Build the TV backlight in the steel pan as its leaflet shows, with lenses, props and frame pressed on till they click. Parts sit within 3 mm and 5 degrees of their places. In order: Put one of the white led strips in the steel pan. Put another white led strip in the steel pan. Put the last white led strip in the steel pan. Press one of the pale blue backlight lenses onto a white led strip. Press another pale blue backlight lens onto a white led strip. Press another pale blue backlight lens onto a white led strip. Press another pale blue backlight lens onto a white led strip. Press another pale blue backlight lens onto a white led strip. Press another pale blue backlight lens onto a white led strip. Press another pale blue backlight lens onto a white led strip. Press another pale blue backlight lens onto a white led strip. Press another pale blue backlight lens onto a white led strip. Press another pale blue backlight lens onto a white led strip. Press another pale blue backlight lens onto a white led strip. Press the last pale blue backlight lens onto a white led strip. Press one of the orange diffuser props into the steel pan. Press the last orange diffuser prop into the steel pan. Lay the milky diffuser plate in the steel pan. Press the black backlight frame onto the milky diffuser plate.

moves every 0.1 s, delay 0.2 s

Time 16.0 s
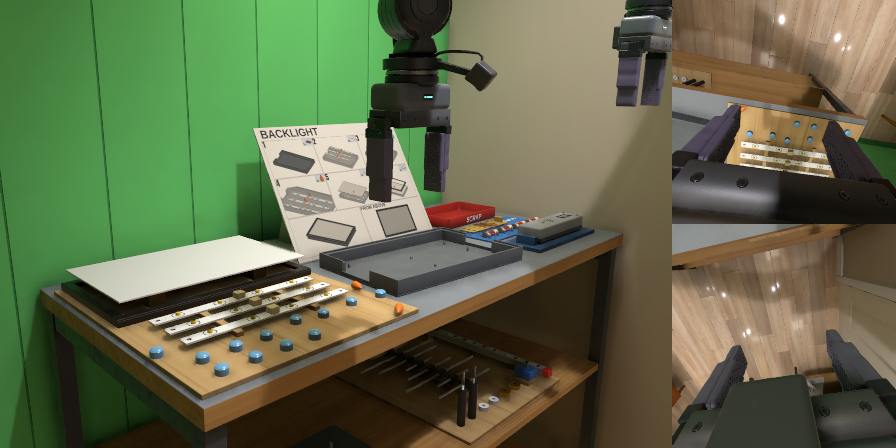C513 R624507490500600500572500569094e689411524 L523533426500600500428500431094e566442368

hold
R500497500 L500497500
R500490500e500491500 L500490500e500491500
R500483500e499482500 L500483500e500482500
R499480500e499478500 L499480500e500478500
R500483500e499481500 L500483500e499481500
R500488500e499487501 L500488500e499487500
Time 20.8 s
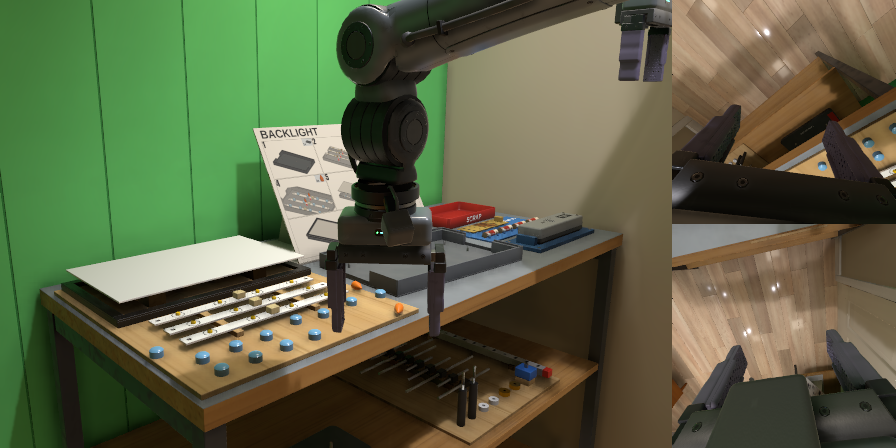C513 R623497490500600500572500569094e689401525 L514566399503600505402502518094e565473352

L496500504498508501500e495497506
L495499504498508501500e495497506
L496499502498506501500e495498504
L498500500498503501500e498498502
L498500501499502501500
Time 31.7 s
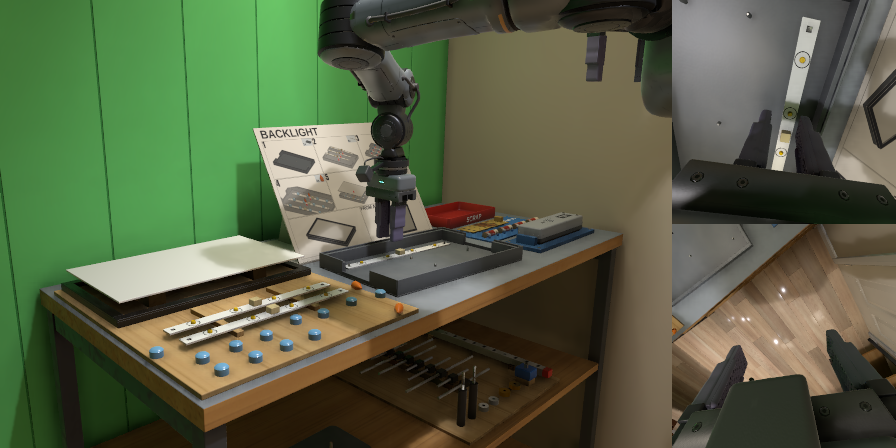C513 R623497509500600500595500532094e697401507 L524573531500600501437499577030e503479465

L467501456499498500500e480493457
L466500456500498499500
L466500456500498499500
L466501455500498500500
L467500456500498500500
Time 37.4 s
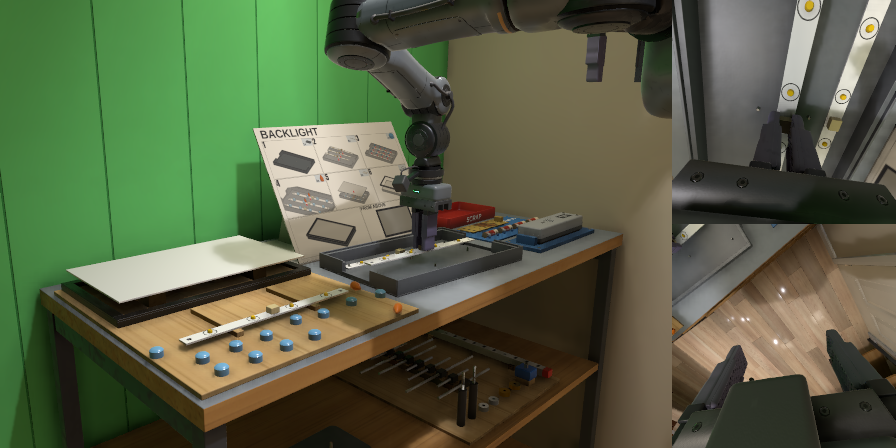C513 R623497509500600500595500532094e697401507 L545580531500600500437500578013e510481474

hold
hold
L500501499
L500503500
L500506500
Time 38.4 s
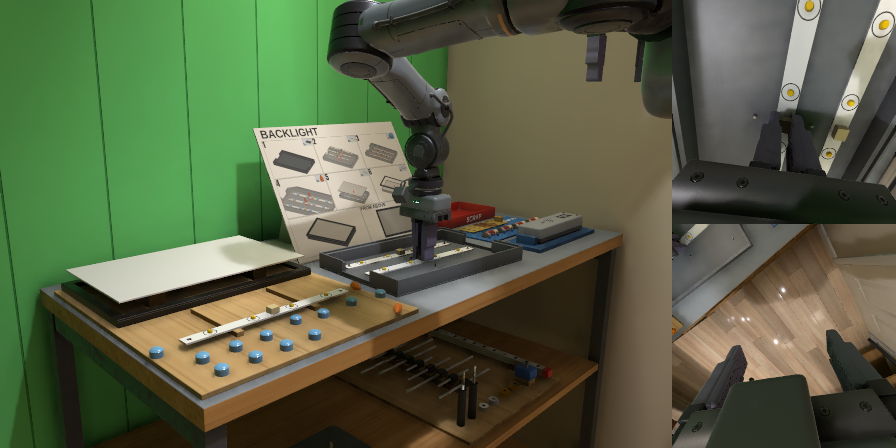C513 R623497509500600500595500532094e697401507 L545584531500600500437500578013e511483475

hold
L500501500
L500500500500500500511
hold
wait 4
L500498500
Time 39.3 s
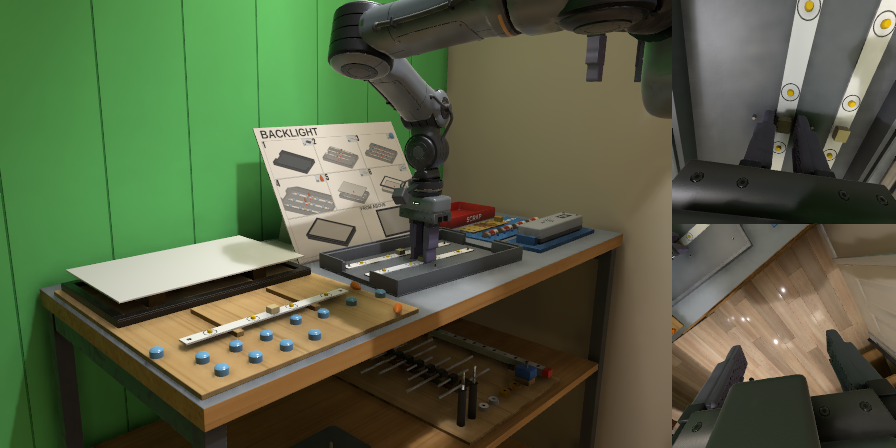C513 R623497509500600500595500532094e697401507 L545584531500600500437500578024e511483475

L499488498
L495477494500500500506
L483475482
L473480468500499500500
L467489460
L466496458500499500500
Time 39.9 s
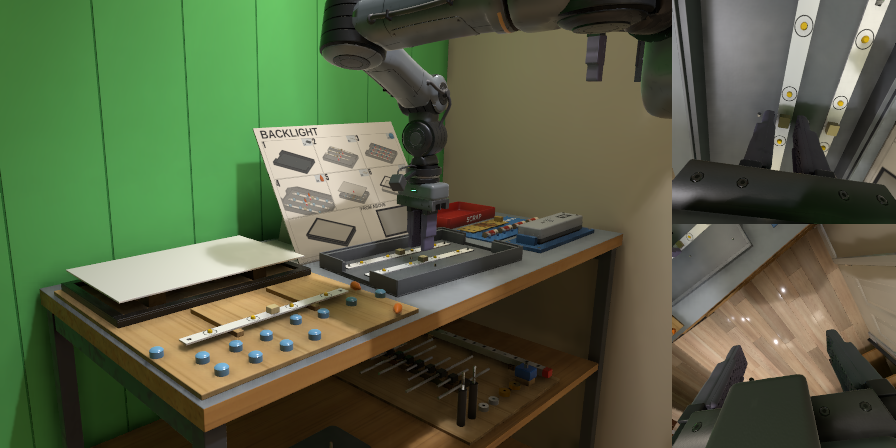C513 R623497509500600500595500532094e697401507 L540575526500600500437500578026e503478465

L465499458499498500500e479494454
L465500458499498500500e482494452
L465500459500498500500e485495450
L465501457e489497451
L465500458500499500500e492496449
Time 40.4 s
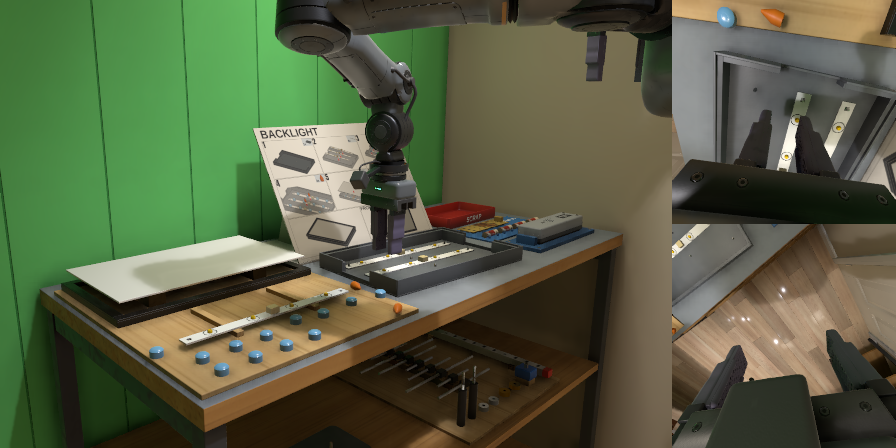C513 R623497509500600500595500532094e697401507 L520573503500600500435500576030e491475439

L465501458500498500500
L465501458
L465500459500498500500
L464500459
L464500458499499500500
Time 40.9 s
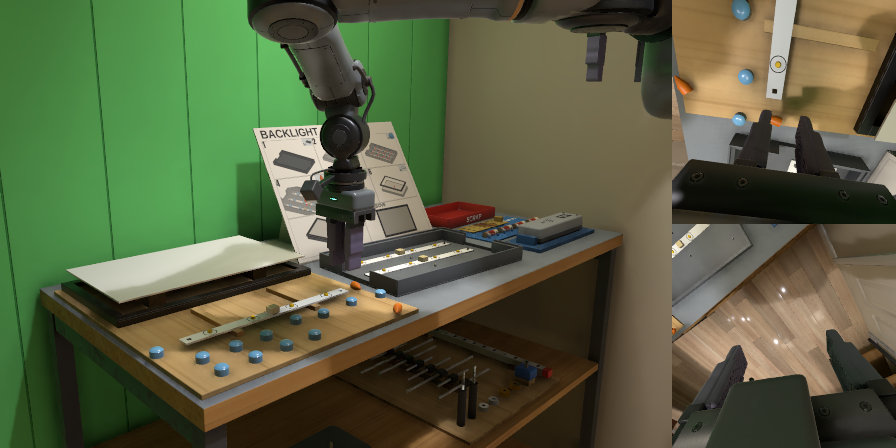C513 R623497509500600500595500532094e697401507 L501574479500600501433500574030e489474411

L465500458499499500500
L467501460
L473503467
L480504477
L490502488
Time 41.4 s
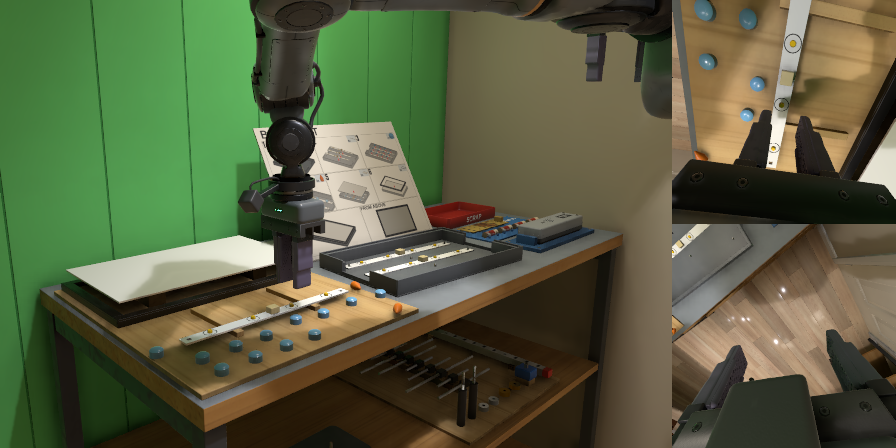C513 R623497509500600500595500532094e697401507 L481574457500600500431500573030e493473391

hold
L500500500
hold
L500501501
L500506500
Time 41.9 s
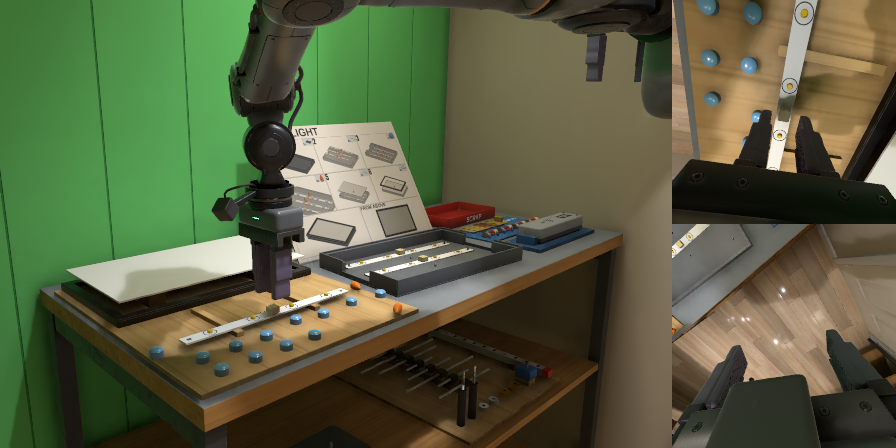C513 R623497509500600500595500532094e697401507 L477575452500600500431500573030e494473389

L500512500
L500515500500499500500
L500514500
L500508500
hold
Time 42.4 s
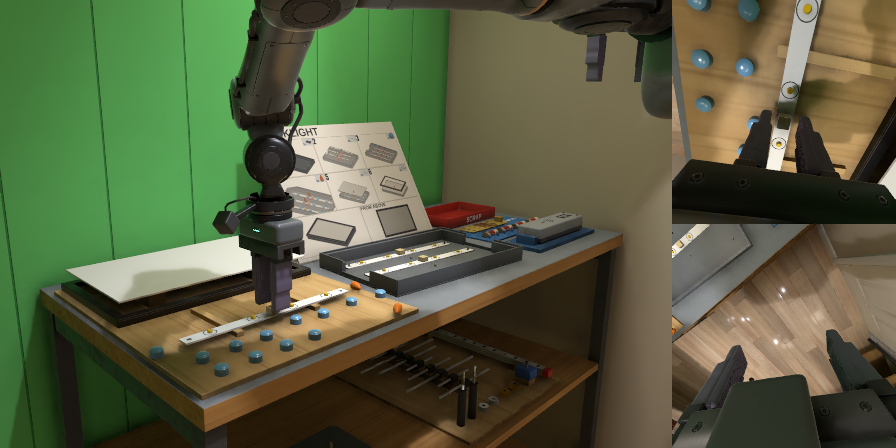C513 R623497509500600500595500532094e697401507 L477581452500600500431500572030e493473392

hold
L500500500500500500470
hold
hold
hold
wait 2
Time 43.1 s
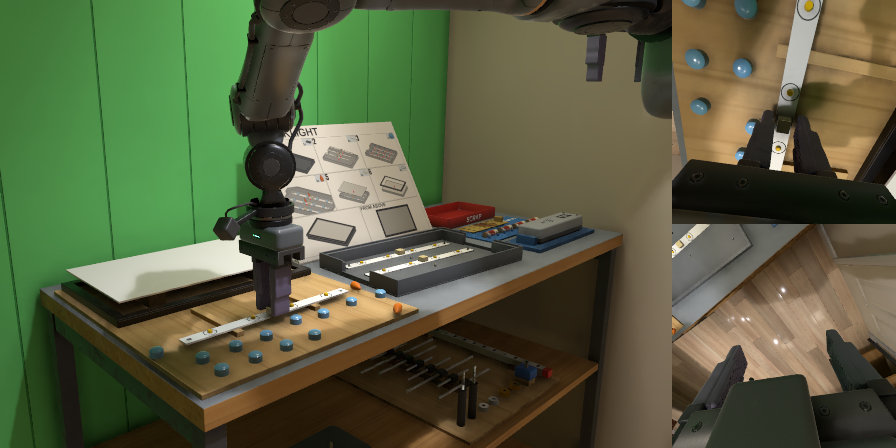C513 R623497509500600500595500532094e697401507 L477581452500600500431500572013e493473392

L501498500
L503488502
L507478507
L520478518
L534483530500501500500
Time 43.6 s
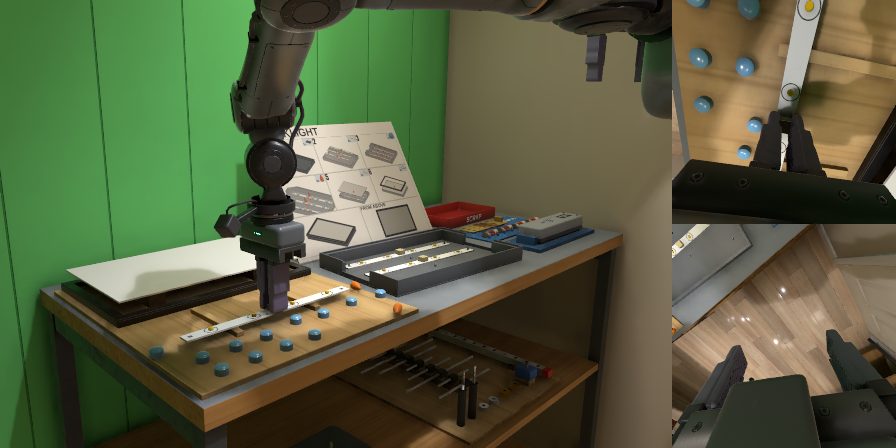C513 R623497509500600500595500532094e697401507 L478578453500600500431500572013e494473390

L541491536
L542497536500502500500
L542500536e491502540
L542500537500502500500e492499545
L542499538
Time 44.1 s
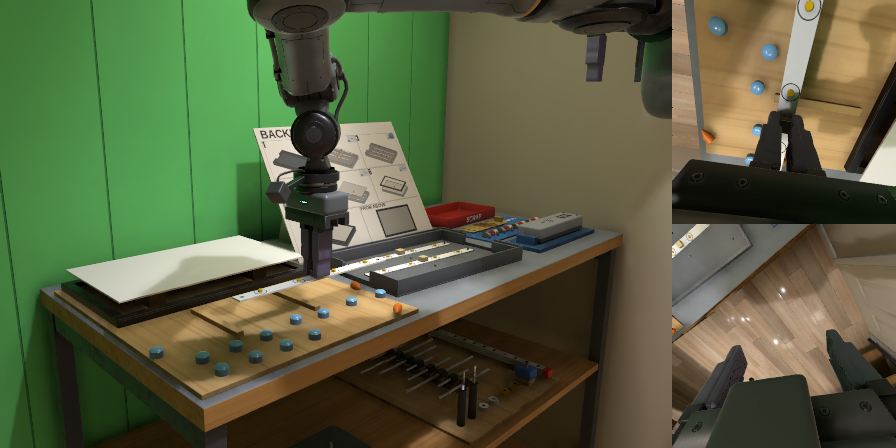C513 R623497509500600500595500532094e697401507 L498572470500600500432500574013e490474406

L542500536500502499500
L543501536500502499500
L542500537500502500500
L542500536500502500500
L542500536500502500500e513500553
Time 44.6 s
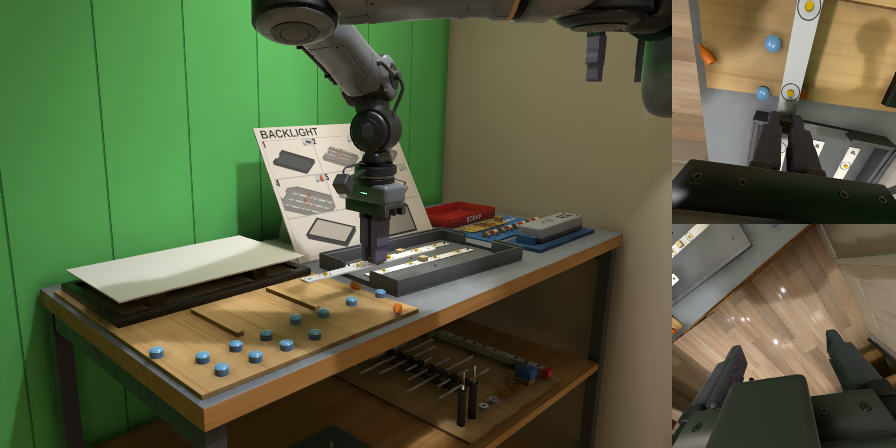C513 R623497509500600500595500532094e697401507 L522572490500600500435500576013e490475434

L542500536500502500500
L541500537
L541505536501501499500
L538512533
L526520522
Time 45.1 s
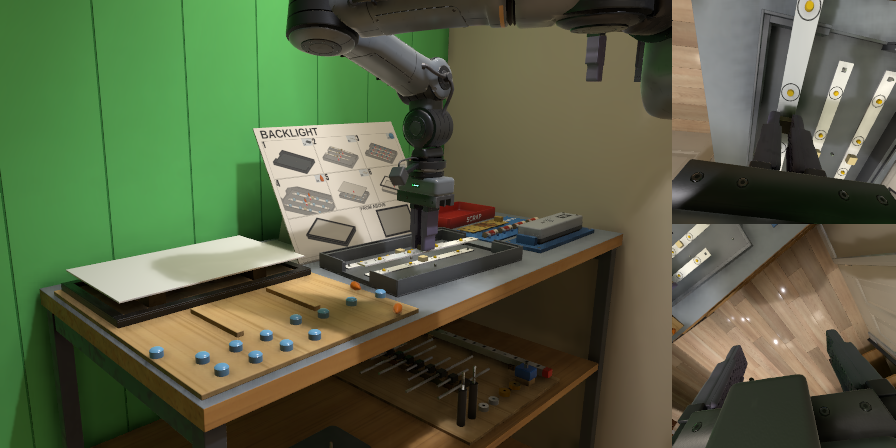C513 R623497509500600500595500532094e697401507 L545572510500600500437500578013e501477462

L513523511500500500500
L503515503
L500505501
hold
hold
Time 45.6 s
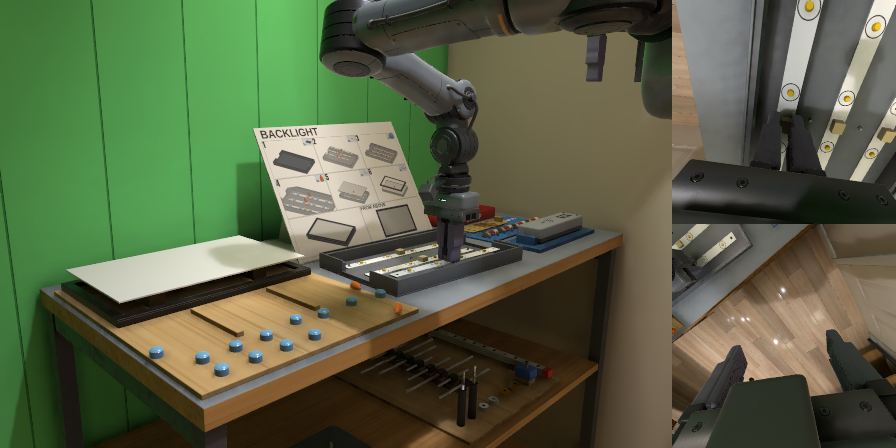C513 R623497509500600500595500532094e697401507 L555581518500600500437500578013e508483471

L500501499
L500502500
L500505500
L500507500e502501502
L500508499e502500502
L500506500
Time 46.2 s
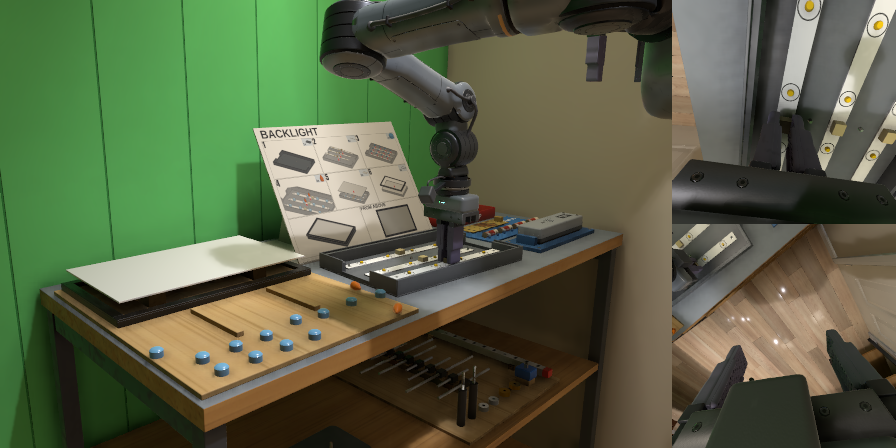C513 R623497509500600500595500532094e697401507 L555582518500600500437500578013e508483471

L500504500
hold
hold
L500500500
L500500500500500500511
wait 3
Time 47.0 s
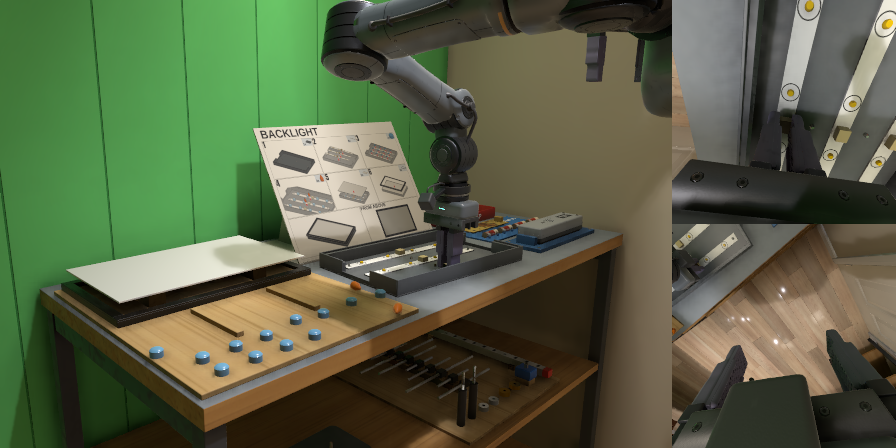C513 R623497509500600500595500532094e697401507 L555584518500600500438500578013e508484471

L500498500
L498487498
L494477494500500500506
L483476481
L473480468
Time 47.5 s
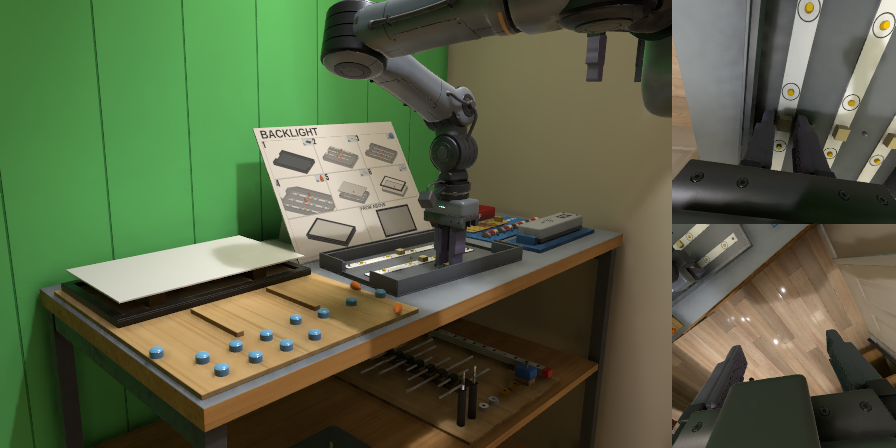C513 R623497509500600500595500532094e697401507 L555581518500600500438500578029e506481470

L466488460
L464496459
L464500458
L465501458
L464502459
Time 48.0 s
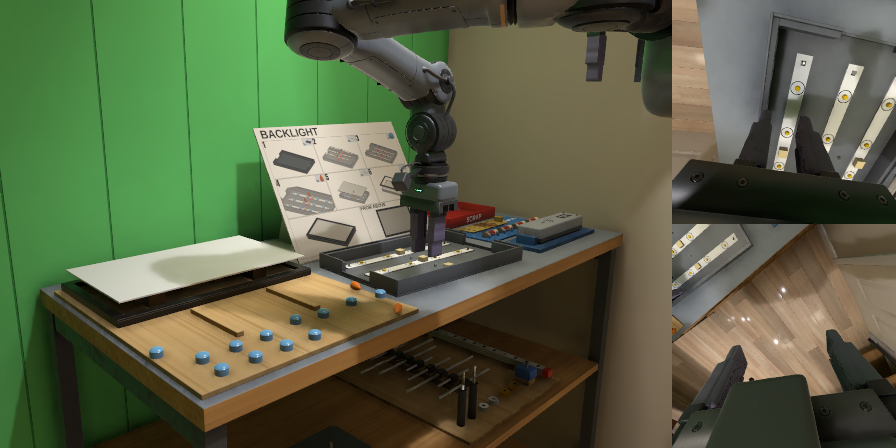C513 R623497509500600500595500532094e697401507 L538573499500600500438500578030e493477444

L466503461
L474507469
L483510479
L491507490
hold
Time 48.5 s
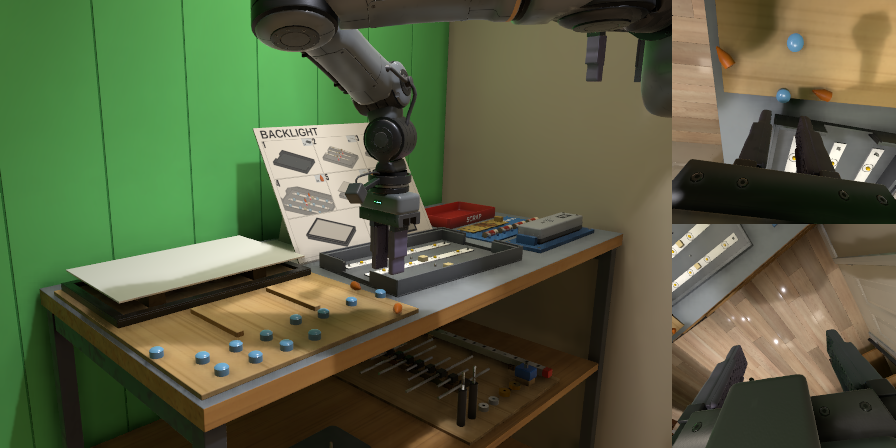C513 R623497509500600500595500532094e697401507 L521576479500600500438500578030e489476420

hold
hold
hold
hold
L500507500
L500515499e500501506
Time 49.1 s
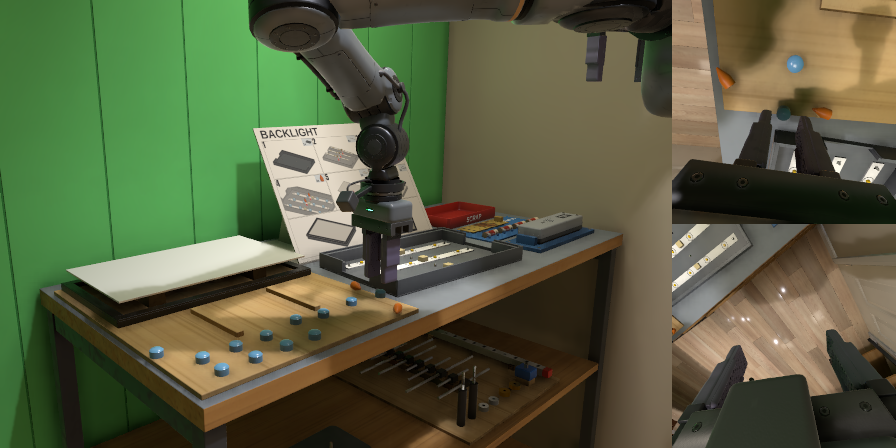C513 R623497509500600500595500532094e697401507 L519577478500600500438500578030e489476419

L501517499
L500514501
L500509500
hold
hold
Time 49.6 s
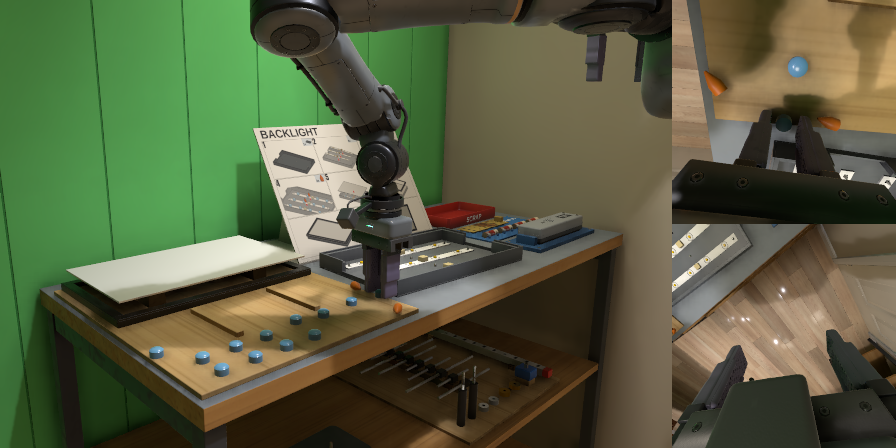C513 R623497509500600500595500532094e697401507 L519584477500600500438500578030e489478421

L500500500500500500470
hold
hold
hold
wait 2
L500498500
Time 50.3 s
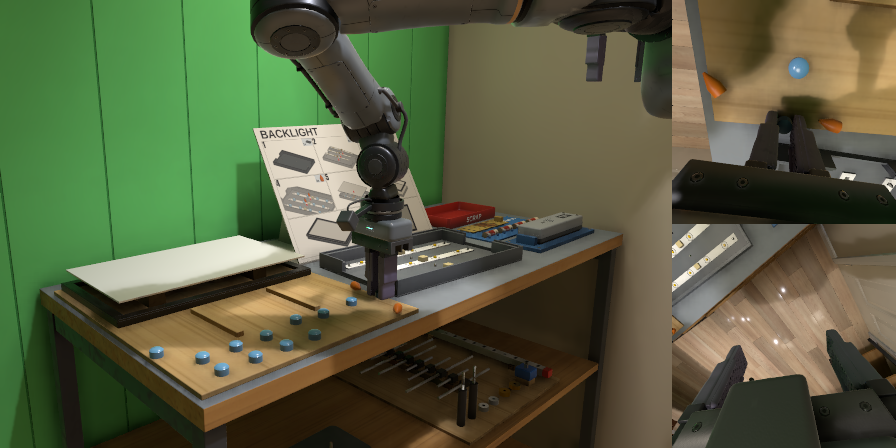C513 R623497509500600500595500532094e697401507 L519584477500600500438500578017e489478421

L500488502
L499479507
L496477523
L495480539
L494487549
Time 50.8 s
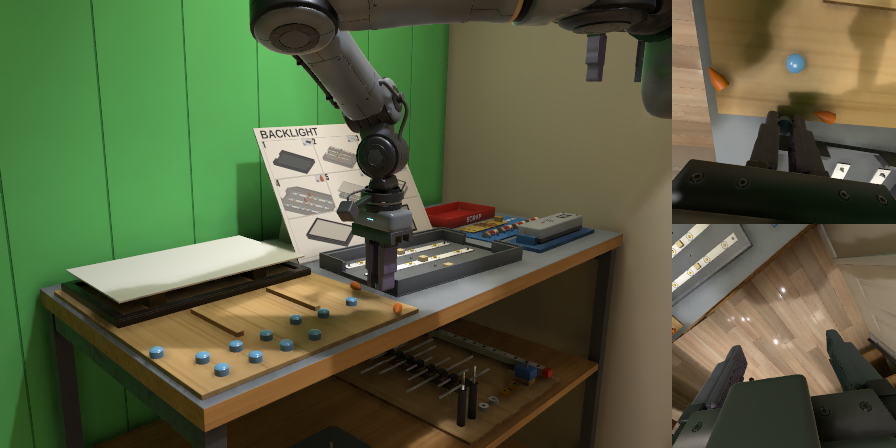C513 R623497509500600500595500532094e697401507 L519578480500600500438500578016e489476423

L494495551
L494499551e509497544
L493500552
L492502552
L494505549
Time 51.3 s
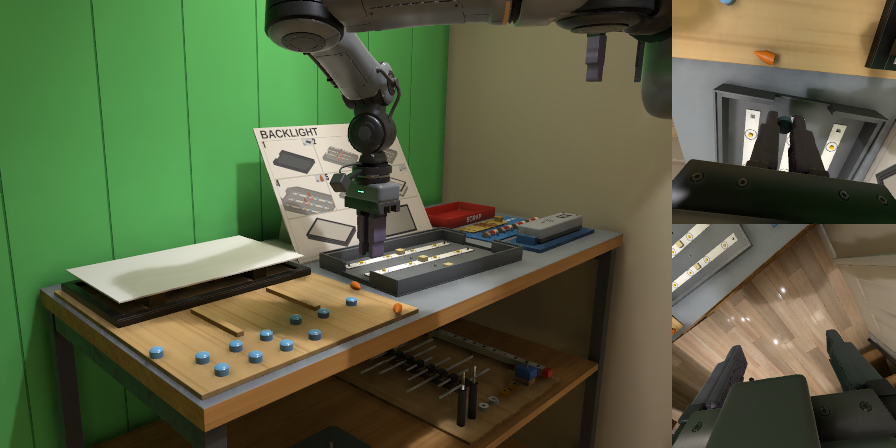C513 R623497509500600500595500532094e697402506 L516574507500600500438501578016e494475447

L496511536
L497514522
L498510509
hold
hold
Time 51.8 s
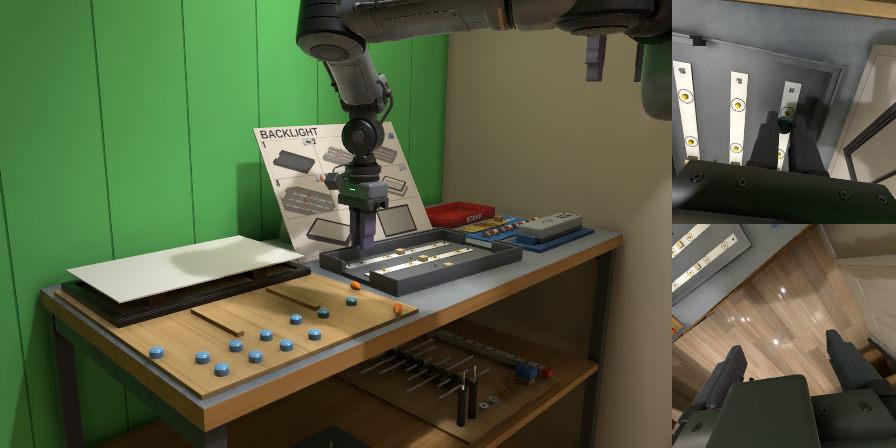C513 R623497509500600500595500532094e697402506 L514578527500600500438501578016e501478462

L500500499
L500501500
L500506500
L500512499
L501513499
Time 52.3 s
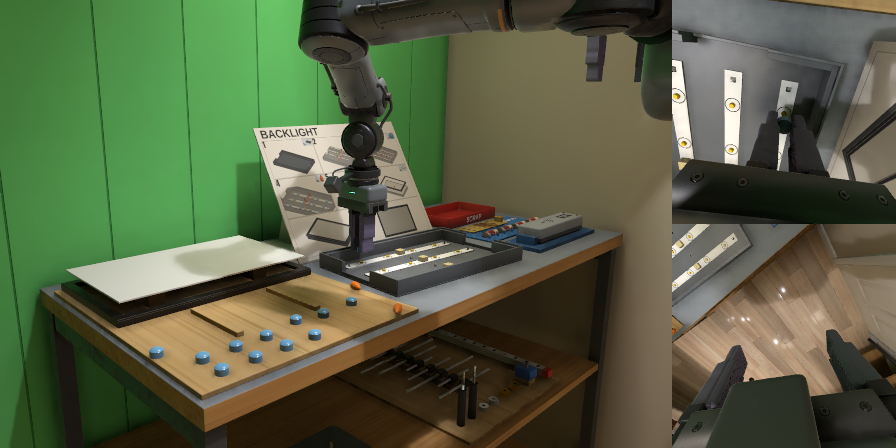C513 R623497509500600500595500532094e697402506 L513579527500600500438500578016e501479462

L500511500
L500507500
L500504500
hold
hold
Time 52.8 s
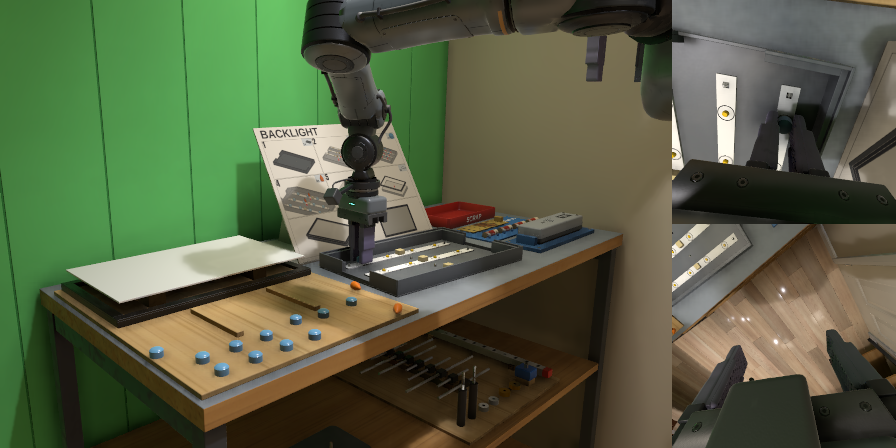C513 R623497509500600500595500532094e697402506 L513584527500600500438500578016e502481463

L500506500
L500510500
L500510500
hold
hold
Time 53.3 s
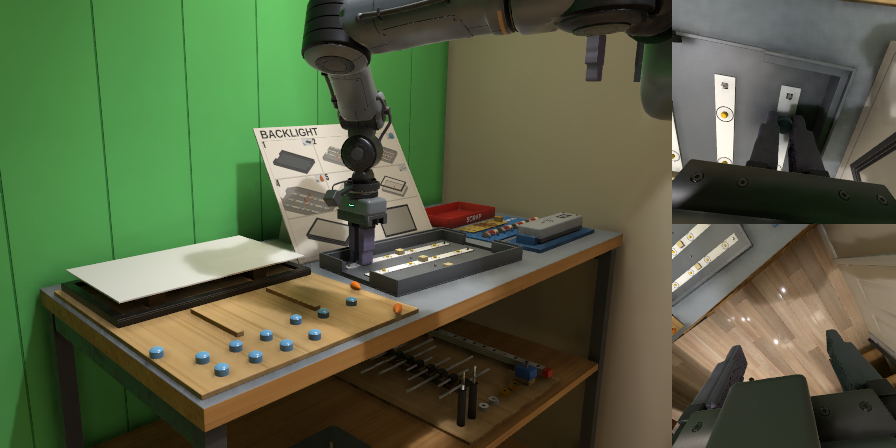C513 R623497509500600500595500532094e697402506 L513585527500600500438501578016e502482463

L500506500
L500501500501499500510
L500500500501500500508
L500500500500500500500
hold
L501498500
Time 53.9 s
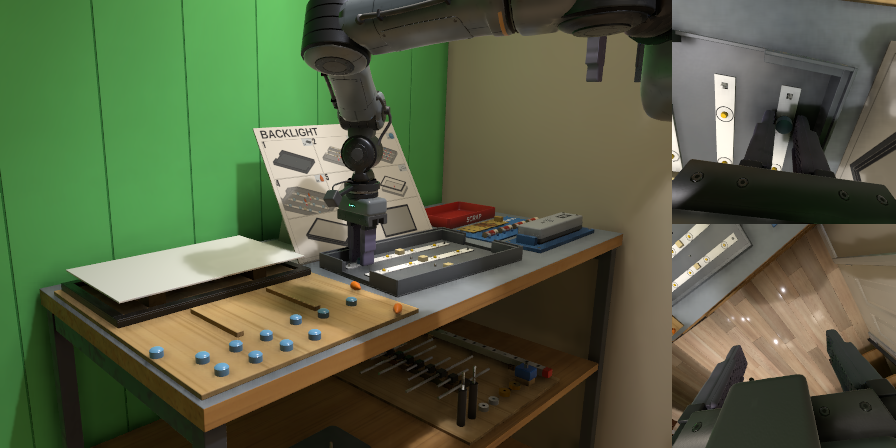C513 R623497509500600500595500532094e697402506 L513585527500600500437500578026e502482462

L500489498e498491499
L499479495500500500506
L497476481
L496478464
L496486454
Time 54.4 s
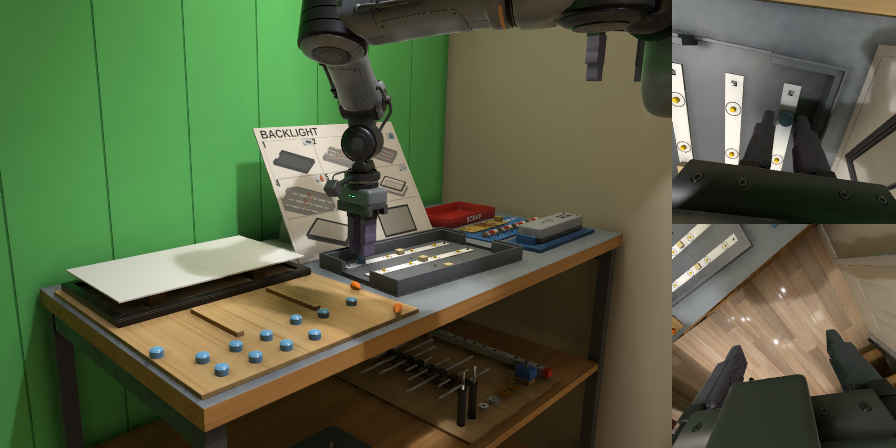C513 R623497509500600500595500532094e697401507 L513577523500600500437500578024e499477458

L496494452500500500500
L496499450
L495501449
L495501449
L495501450
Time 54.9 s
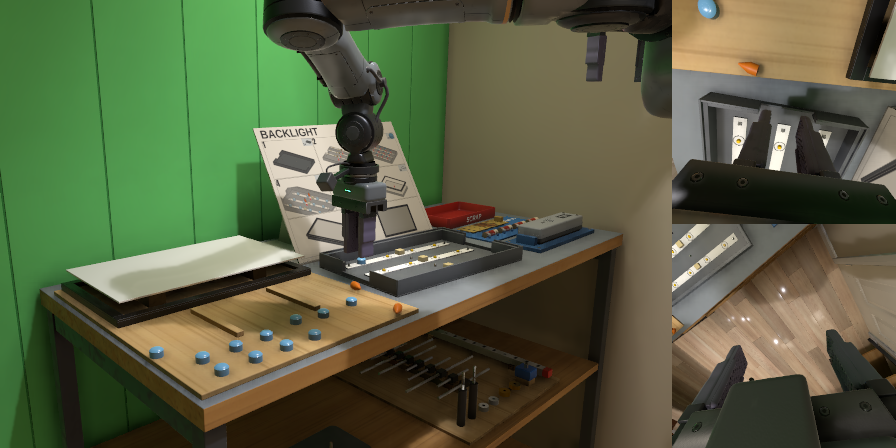C513 R623497509500600500595500532094e697401507 L510573496500600500437500578030e490475432

L495501451
L496503453
L497508464
L498510477
L498507489
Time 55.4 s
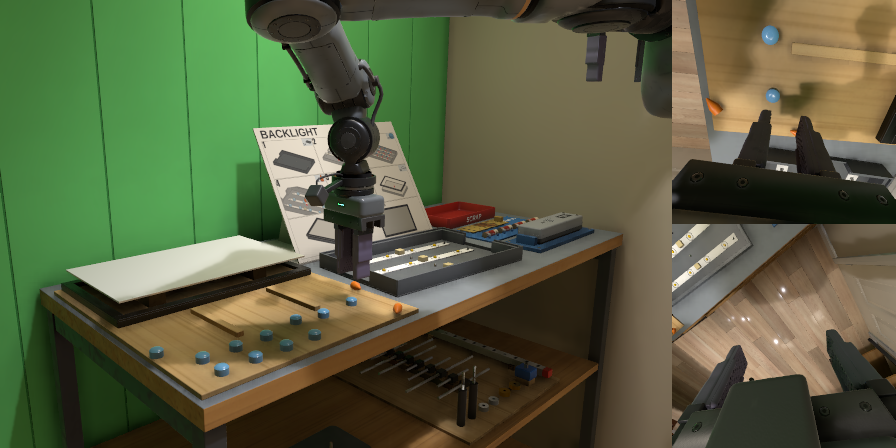C513 R623497509500600500595500532094e697401507 L508575471500600500437500578030e490475407

hold
hold
hold
L500507500
L500514500
L501517500
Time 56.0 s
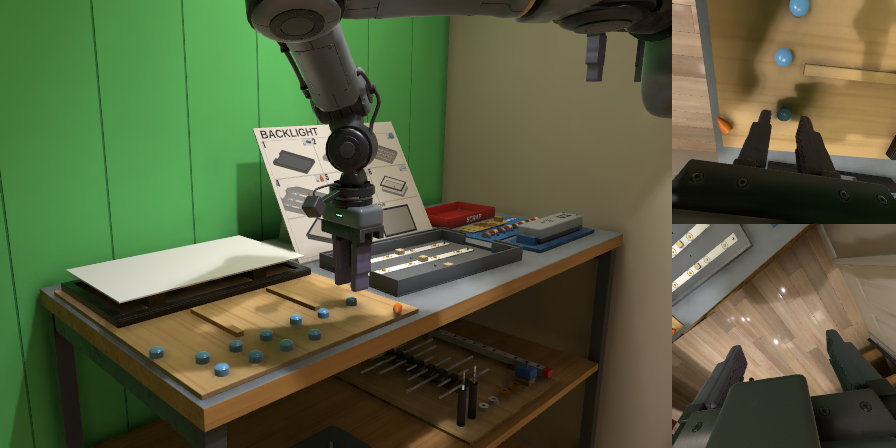C513 R623497509500600500595500532094e697401507 L507577468500600500437500578030e490475405

L500515501
L500509501
hold
hold
L500500500500500500470
